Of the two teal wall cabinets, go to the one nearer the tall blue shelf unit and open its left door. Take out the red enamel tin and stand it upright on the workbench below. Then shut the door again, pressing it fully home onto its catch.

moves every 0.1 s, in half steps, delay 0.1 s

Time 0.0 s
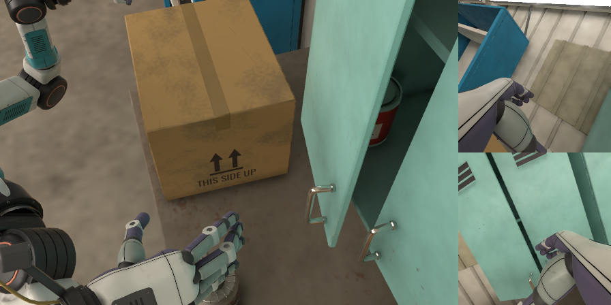C552 R481618318523539589596478485093t515490622i521603619m504605623r487605619l472601598e449683250 L444629464596521483476536410093t515510622i521397619m504395623r487394619l472399598e369707467

hold
L504500493500498502500t500496500i500503501m500504500r500504500l500502501
L508502483497496504500t500493500i500506502m500507500r500507500l500505503
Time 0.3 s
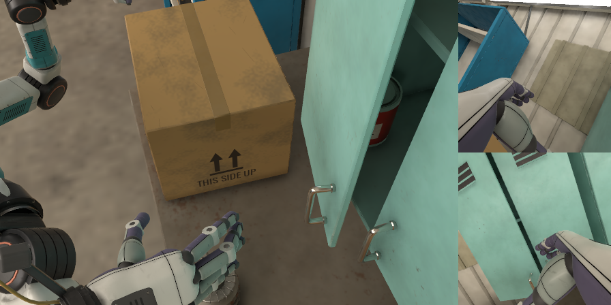C552 R481618318523539589596478485093t515490622i521603619m504605623r487605619l472601598e449683250 L445630464596521483477536410093t515510622i521397619m504395623r487394619l472399598e369707467

L518506463493492505500t500490500i500509503m500510500r500510500l500507504
L530510443491488506500t500489500i500510503m500511500r500511500l500506503
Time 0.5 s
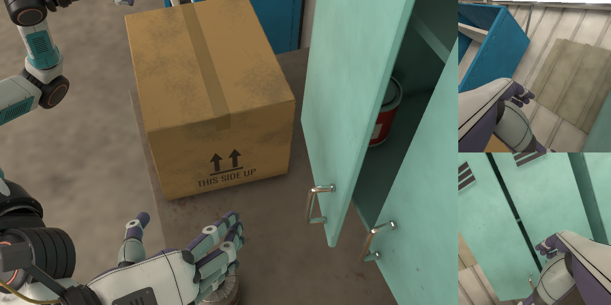C552 R481618318523539589596478485093t515490622i521603619m504605623r487605619l472601598e449683250 L446630462596522485478534409090t515505622i521400620m504400623r488399620l472402600e370706466

L539514426490486508500t500489500i500511502m500511500r500511500l501507503
L548520414488486508500t500488500i500511501m500512500r500511500l501508503e576468477
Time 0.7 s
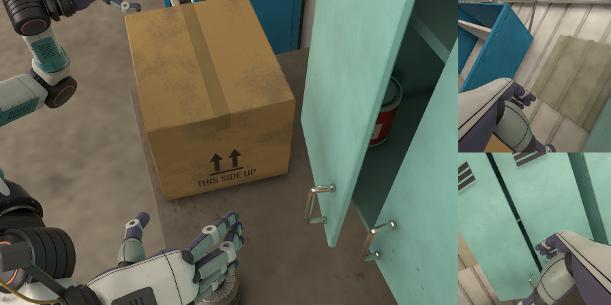C552 R481618318523539589596478485093t515490622i521603619m504605623r487605619l472601598e449683250 L450632455596524489482530406077t515499622i521407622m504406623r488406620l472406602e376704465

L551524408489488504500t500490500i500511501m500512500r500511500l501509503e558458487
R498498500 L551528410492492500500t500492500i500510500m500512500r500511500l500509503e535450501
